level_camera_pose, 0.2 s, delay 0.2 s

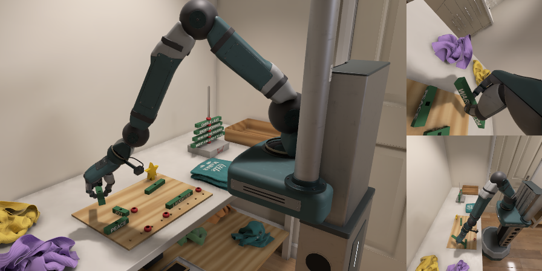R -318 510 913, -13 94 32, -93 0 -36, 7, tips 15 32 124, 16 62 125, 7 44 63. Base. Camera 1371, 0 33 94, 100 0 0
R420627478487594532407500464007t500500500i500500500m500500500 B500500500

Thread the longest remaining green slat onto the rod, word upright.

R427622491491593536405503469000t501510497i501491497
